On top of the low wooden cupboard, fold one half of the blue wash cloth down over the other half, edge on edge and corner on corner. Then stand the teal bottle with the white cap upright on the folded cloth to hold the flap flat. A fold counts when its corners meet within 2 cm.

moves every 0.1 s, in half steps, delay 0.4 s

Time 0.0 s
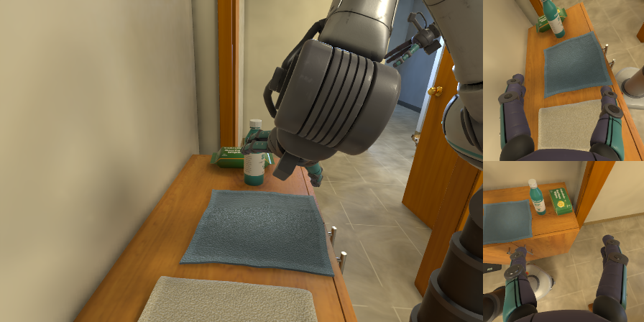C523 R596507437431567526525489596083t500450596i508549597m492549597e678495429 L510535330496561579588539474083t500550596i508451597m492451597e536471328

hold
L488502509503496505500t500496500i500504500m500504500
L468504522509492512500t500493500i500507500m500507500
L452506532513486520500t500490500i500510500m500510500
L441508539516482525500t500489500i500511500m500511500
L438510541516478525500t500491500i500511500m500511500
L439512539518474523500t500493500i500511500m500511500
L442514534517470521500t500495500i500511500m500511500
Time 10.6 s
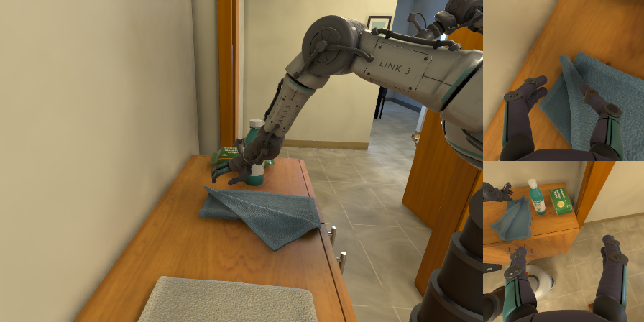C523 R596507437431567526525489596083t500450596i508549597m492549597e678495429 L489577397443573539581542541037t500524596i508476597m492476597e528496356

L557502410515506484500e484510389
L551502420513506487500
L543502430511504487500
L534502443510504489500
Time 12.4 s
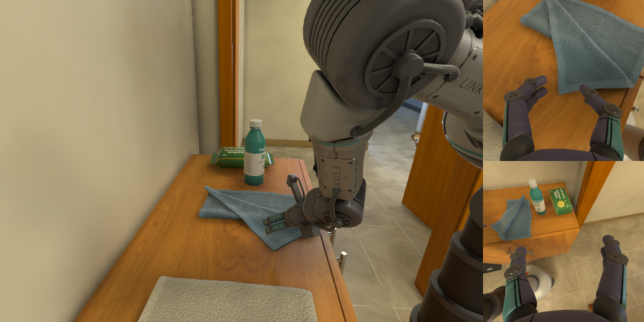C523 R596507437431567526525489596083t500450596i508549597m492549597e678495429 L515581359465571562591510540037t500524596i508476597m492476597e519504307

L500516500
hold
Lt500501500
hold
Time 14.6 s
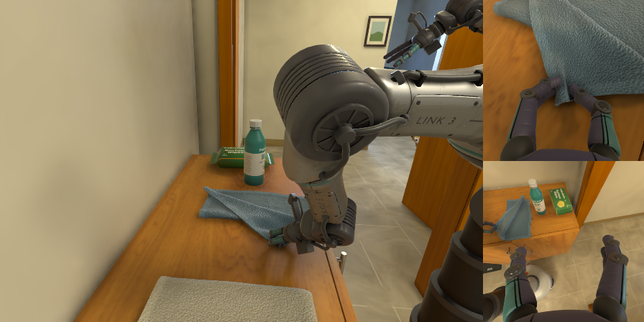C523 R596507437431567526525489596083t500450596i508549597m492549597e678495429 L517591363464571561593520531008t500509596i508493597m492487597e516512316

Lt500480487i500520489m500520490
Lt500483489i500518491m500517492
L502494501t500485491i500516492m500515493
L506468509498500500500t500486492i500515493m500514494
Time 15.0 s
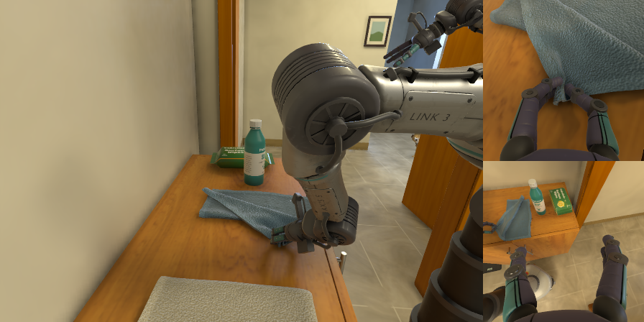C523 R596507437431567526525489596083t500450596i508549597m492549597e678495429 L518591363463570561593525526002t500505595i508494597m492490597e515512317

L513442522497498503500t500487493i500514493m500512495
L524432540493496506500t500493497i500510496m500507498
L533438552492496508500t500497498i500507497m500504498
L539450563490496511500t500497499m500504499
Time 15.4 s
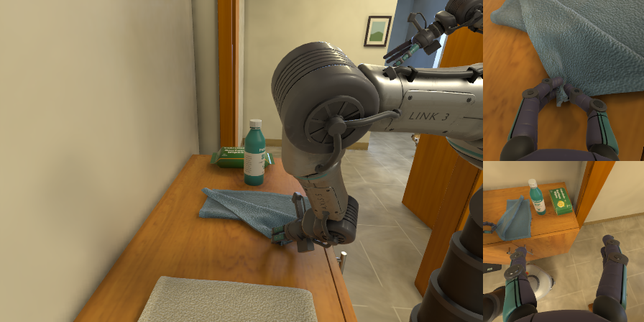C523 R596507437431567526525489596083t500450596i508549597m492549597e678495429 L518589364463571561593526526001t500505595i508494597m492492596e515510317

L543462568489494513500i500506498
L546476573489494513500
L549490577489494513500t500497499
L549506577489494513500i500505498m500503499
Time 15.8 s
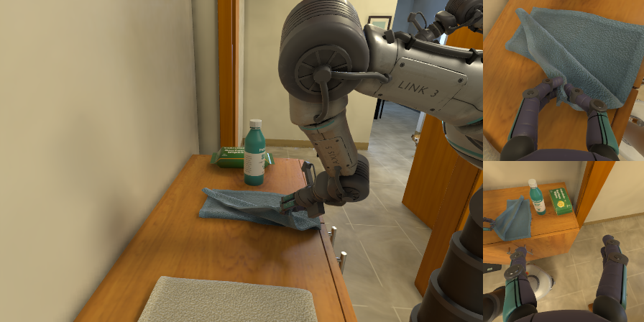C523 R596507437431567526525489596083t500450596i508549597m492549597e678495429 L524576375458572555591533527002t500506595i508494597m492491597e518499332

L546520571488494511500
L539534563490494509500
L533542552492494508500
L525546537494496508500
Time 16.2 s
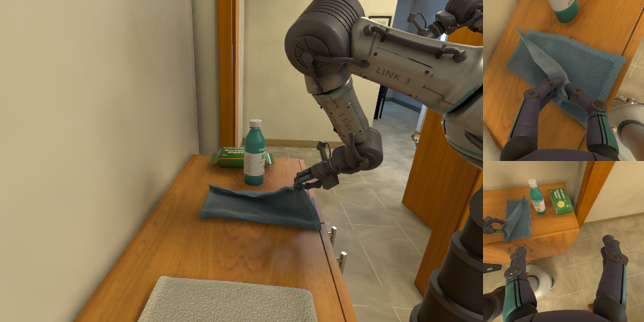C523 R596507437431567526525489596083t500450596i508549597m492549597e678495429 L534573391448571547586544528002t500506595i508494598m492491597e527497356

L516544525t500497499
L507538513t500498499i500504498
L503528505498500500500m500502499
L502514501
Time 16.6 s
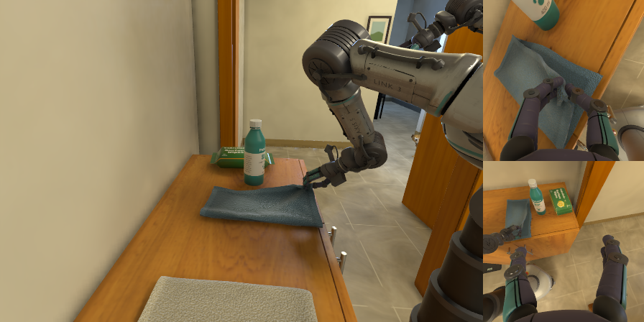C523 R596507437431567526525489596083t500450596i508549597m492549597e678495429 L542583402442571540581551528002t500506596i508494598m492491597e537506370

Lm500503499
Lt500496499i500505498
hold
hold
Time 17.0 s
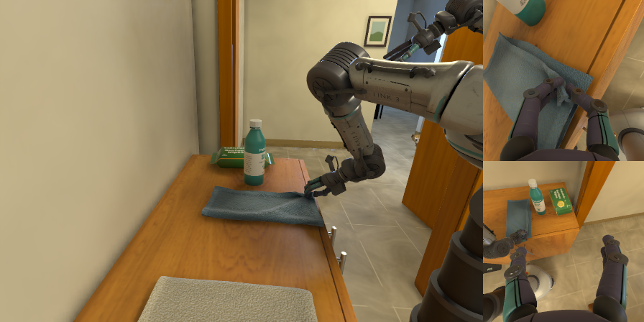C523 R596507437431567526525489596083t500450596i508549597m492549597e678495429 L542588404442571539581552527002t500507596i508495597m492492597e539512373

L500496500t500498500i500502500m500501500
L500494500t500513504i500487504m500488503
L500494500t500531504i500466503m500469503
L500494500t500539500i500457499m500463500
L500494500t500532496i500466496m500470497
L500492500
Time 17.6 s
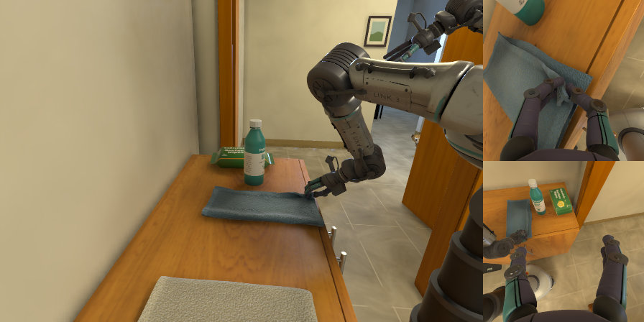C523 R596507437431567526525489596083t500450596i508549597m492549597e678495429 L542587404442571539581552527013t500512598i508490599m492486599e539511373

L505480505
L507464511502500500500
L498450509508498498500
L485444506513498493500
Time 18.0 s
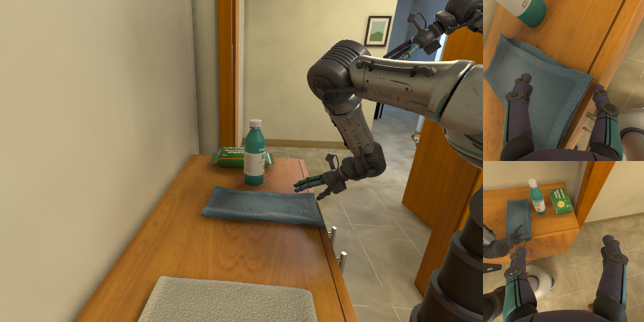C523 R596507437431567526525489596083t500450596i508549597m492549597e678495429 L542586404442571539581552527082t500547597i508453598m492454598e539510372

L469448509520496489500
L459456516527494485500
L453462519531494484500
L452464522531494484500
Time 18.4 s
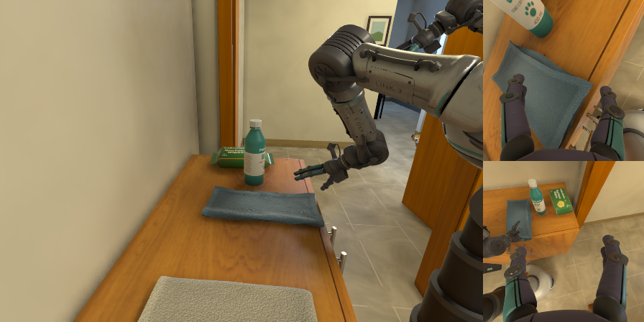C523 R596507437431567526525489596083t500450596i508549597m492549597e678495429 L542576406443570542582548531083t500550596i508451597m492451597e537502369

L452464522531494484500
L453464519529496485500
L455466519527496485500
L459468518526496488500
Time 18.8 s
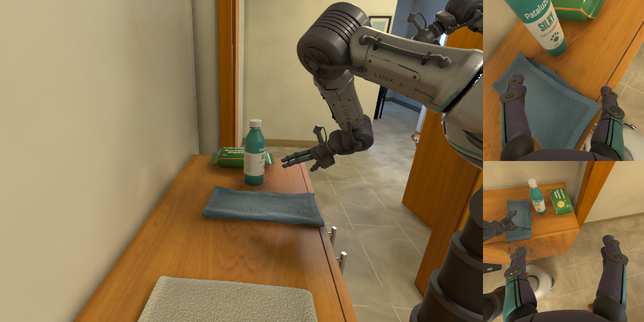C523 R596507437431567526525489596083t500450596i508549597m492549597e678495429 L532568410448566555585531543083t500550596i508451597m492451597e529498359

L464472515522496489500
L472478513518496490500
L478482509517496492500
L481486509513498495500
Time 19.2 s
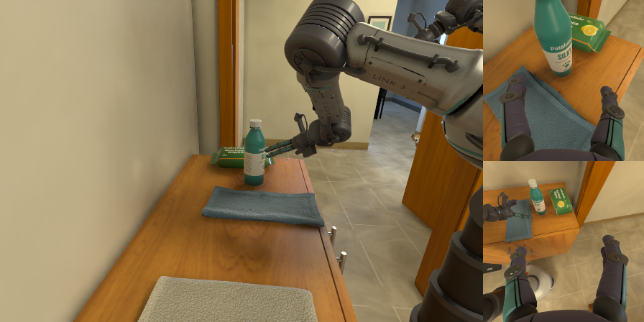C523 R596507437431567526525489596083t500450596i508549597m492549597e678495429 L523560414453559566586512550083t500550596i508451597m492451597e523498350

L489492505
hold
hold
hold
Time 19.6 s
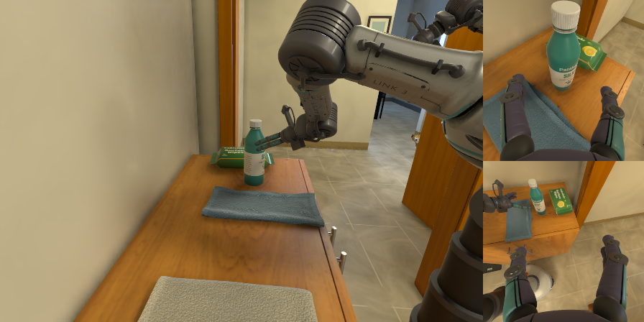C523 R596507437431567526525489596083t500450596i508549597m492549597e678495429 L518556416455553572585501553083t500550596i508451597m492451597e521499345

hold
L492514516
L481526533
L473528543
L471522544
L475516541
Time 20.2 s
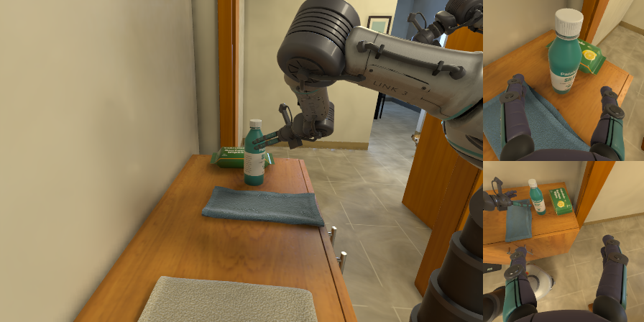C523 R596507437431567526525489596083t500450596i508549597m492549597e678495429 L517557418455553572585501553083t500550596i508451597m492451597e521500346

L478510536
L482506529
L487504522
L495502512
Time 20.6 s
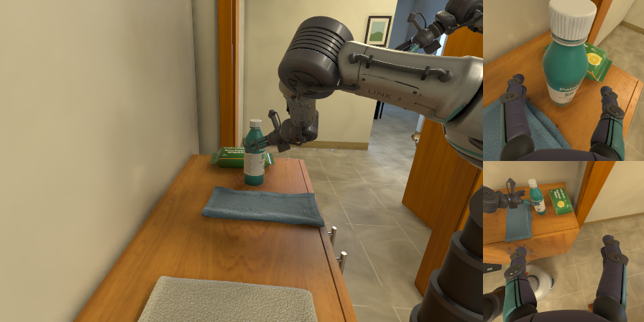C523 R596507437431567526525489596083t500450596i508549597m492549597e678495429 L511562427455553572585501553083t500550596i508451597m492451597e523505353

hold
L500500500
hold
Lt500498501i500502500m500501500
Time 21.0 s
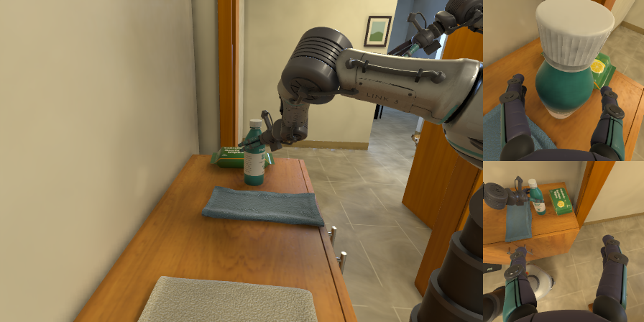C523 R596507437431567526525489596083t500450596i508549597m492549597e678495429 L508563432455553572585500553083t500550596i508451597m492451597e525507356

Lt500494500i500505500m500505500
Lt500491500i500508500m500508500
Lt500489499i500510499m500510499
Lt500490499i500511499m500510499
Lt500492500i500511500m500510500
Lt500494500i500511500m500510500
Lt500495500i500511500m500511500
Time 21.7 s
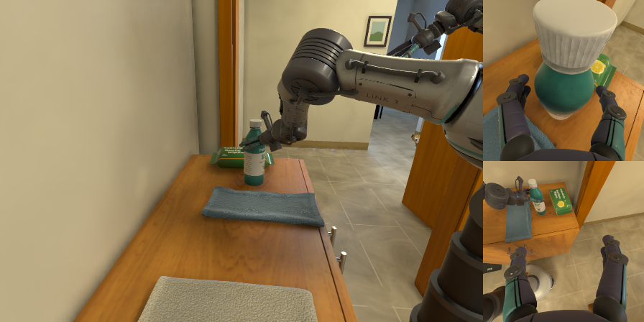C523 R596507437431567526525489596083t500450596i508549597m492549597e678495429 L508564432455553572585501553067t500539596i508461597m492461597e525507357

Lt500499501i500502500m500502500
Lt500492501i500507500m500507500
Lt500481500i500513499m500513499
Lt500478498i500516498m500516498
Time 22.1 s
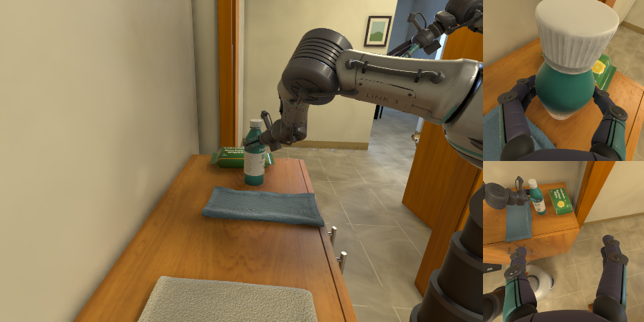C523 R596507437431567526525489596083t500450596i508549597m492549597e678495429 L508564432455553572585501553055t500535596i508470597m492469597e525507357

L500498500t500478497i500520497m500520497
L500494500t500476495i500521496m500521496
L500488500t500476495i500521496
L500476498t500475495
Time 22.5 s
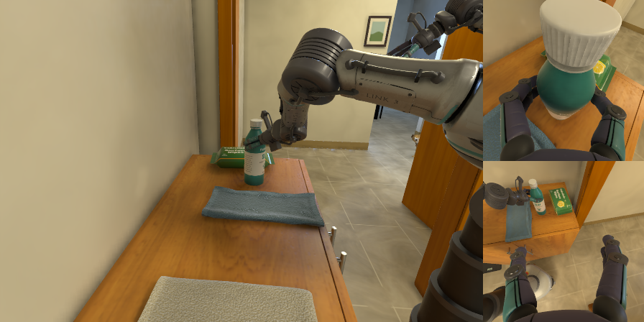C523 R596507437431567526525489596083t500450596i508549597m492549597e678495429 L508563432455553572585500553052t500533597i508470597m492470597e525507357

L501468496m500518497
L502462489
L501464487
L502478489i500521496m500515498
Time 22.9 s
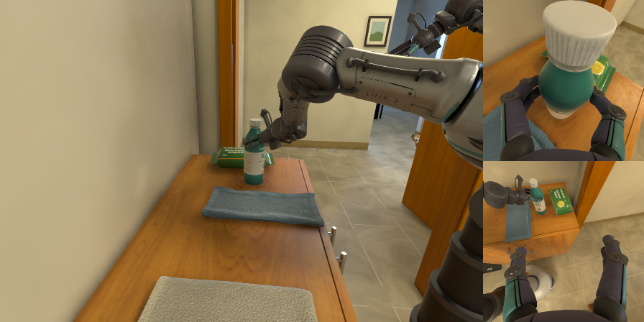C523 R596507437431567526525489596083t500450596i508549597m492549597e678495429 L508561432455553572585501553050t500533596i508471597m492472596e525506356

hold
hold
hold
L501490479502504500500
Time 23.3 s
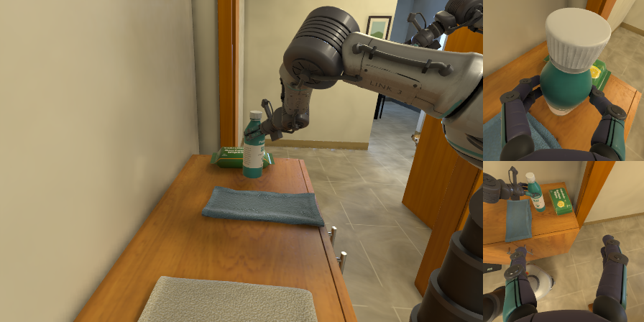C523 R596507437431567526525489596083t500450596i508549597m492549597e678495429 L508555430455553572585501553049t500533596i508471597m492473596e525500354

L502482458502508500500
L504478437500510500500
L505478425500512500500
L507484418500514500500
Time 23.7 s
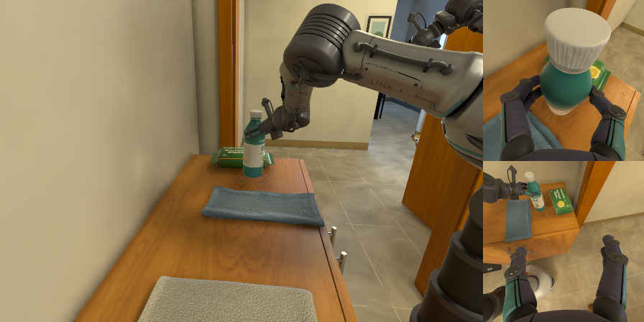C523 R596507437431567526525489596083t500450596i508549597m492549597e678495429 L508555428456553572586500552049t500533596i508471597m492473597e524500352

L507492418500514500500
L507500424500512500500
L505508435500510500500
L506518449500508500500
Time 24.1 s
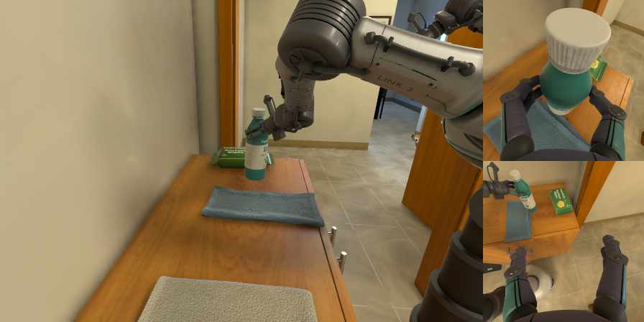C523 R596507437431567526525489596083t500450596i508549597m492549597e678495429 L509551414462553576590500544049t500532596i508471597m492473597e519496336

L504528464500506500500
L501534479
L500532492
L501524498
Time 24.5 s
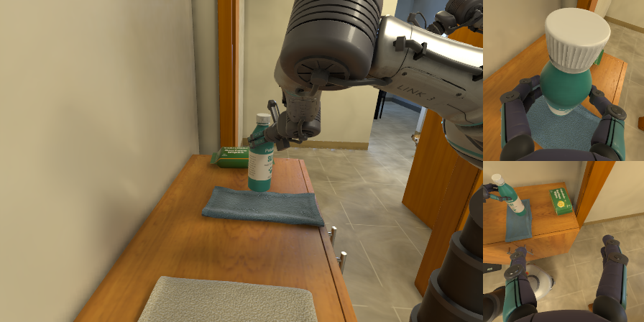C523 R596507437431567526525489596083t500450596i508549597m492549597e678495429 L511553400468553579593500537049t500532596i508471597m492473597e517499320

L500516500
L500508500
hold
hold
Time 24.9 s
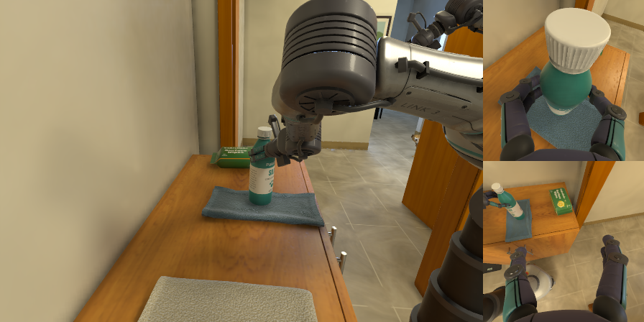C523 R596507437431567526525489596083t500450596i508549597m492549597e678495429 L511560397469553579593500536049t500532596i508471597m492473597e516505318

L500502500t500482497i500517497m500511499
Lt500494500i500506500m500504500
Lt500501500i500499500m500499500
hold
Li500499500m500499500
Lt500500501
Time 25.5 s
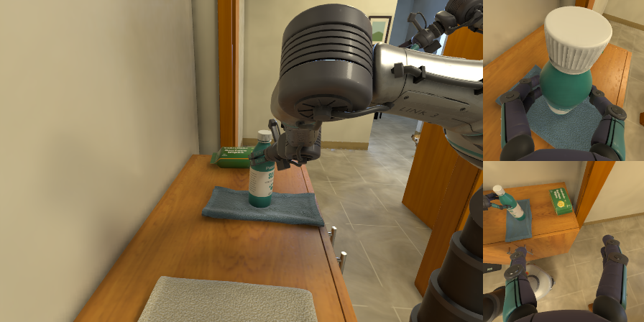C523 R596507437431567526525489596083t500450596i508549597m492549597e678495429 L511561397469553579593500536053t500534596i508469597m492472597e516505319

Lt500502500i500498500m500497500
Lt500506500i500494500m500491500
Lt500509499i500491500m500488500
Lt500510500i500489500m500487500
Lt500510500i500488500m500488500
Lm500491500
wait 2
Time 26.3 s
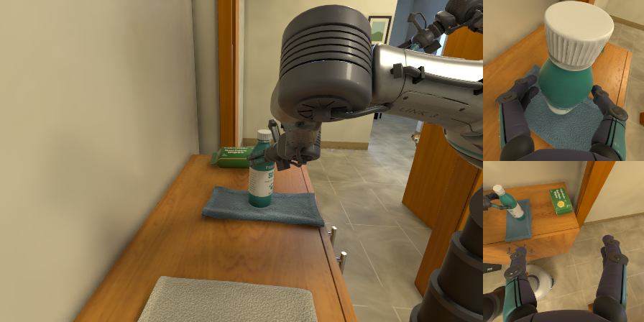C523 R596507437431567526525489596083t500450596i508549597m492549597e678495429 L511561397469553579593500536069t500542596i508461597m492462597e516506319

L501498496
L508492480
L514484462
L520472446493500497500
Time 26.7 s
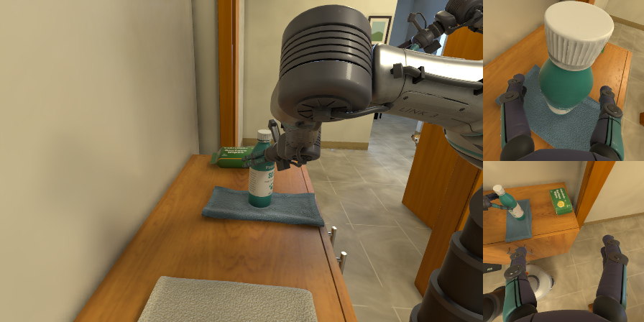C523 R596507437431567526525489596083t500450596i508549597m492549597e678495429 L511561397469553579593500536083t500550596i508451597m492451597e516505319

L525462439486500495500e526470434
L524460445480500492500
L522462454477502491500
L514466464479500491500
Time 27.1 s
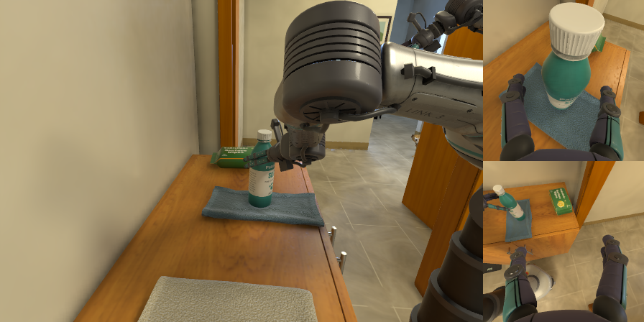C523 R596507437431567526525489596083t500450596i508549597m492549597e678495429 L513559392469554579593500536083t500550596i508451597m492451597e518504311

L508474471484498493500
L504484483491498496500
L501492494496500499500
L500498500
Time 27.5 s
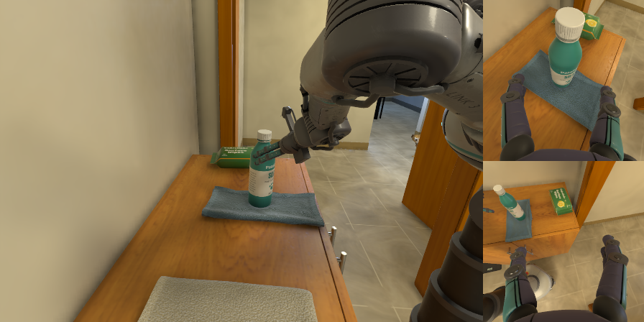C523 R596507437431567526525489596083t500450596i508549597m492549597e678495429 L518550380474567569593500536083t500550596i508451597m492451597e525490304

hold
hold
hold
hold
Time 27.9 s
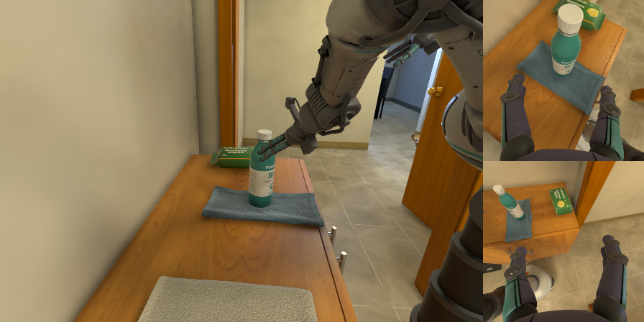C523 R596507437431567526525489596083t500450596i508549597m492549597e678495429 L519548377475571566593500536083t500550596i508451597m492451597e529484305

hold
hold
hold
hold
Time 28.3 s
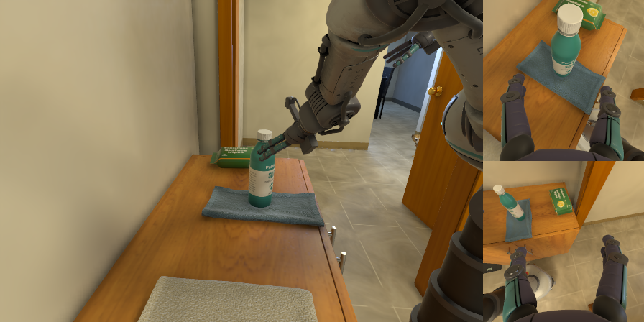C523 R596507437431567526525489596083t500450596i508549597m492549597e678495429 L519548377475571566593500536083t500550596i508451597m492451597e529484305

hold
hold
hold
hold
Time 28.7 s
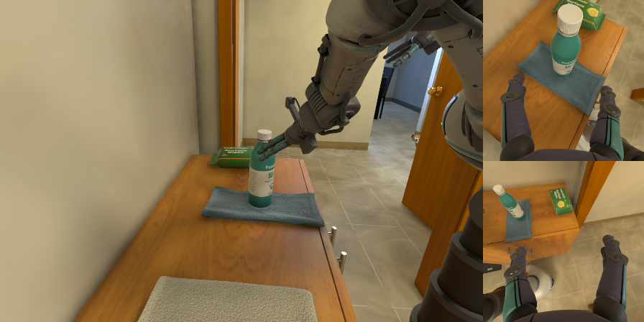C523 R596507437431567526525489596083t500450596i508549597m492549597e678495429 L519548377475571566593500536083t500550596i508451597m492451597e529484305

done
